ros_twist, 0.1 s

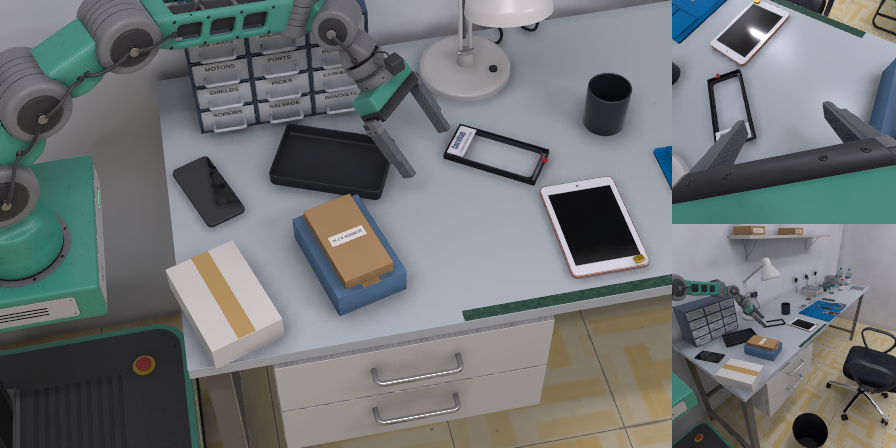R 741 47 90, 46 -42 -78, -67 -75 1, 110. Camera 435 -1204 1474, 7 63 -78, 98 -18 -5

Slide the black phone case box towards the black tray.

twist: {linear: {x: 0.154, y: 0.127, z: -0.045}, angular: {x: 0.05, y: 0.03, z: 0.66}}
gripper: {position: 0.110}
